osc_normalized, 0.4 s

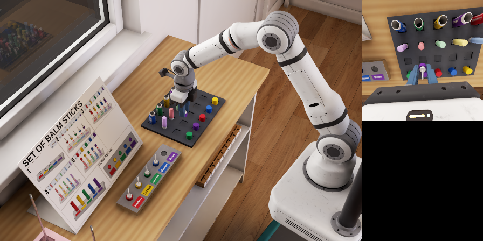R 592 98 875, -1 -1 -100, 16 -99 0, 20. Camera -201 1101 2148, 44 -54 -72, -78 -63 0

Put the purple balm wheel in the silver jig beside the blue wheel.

[-0.142, 0.581, 0.090, 0.000, 0.000, 0.000, 1.00]
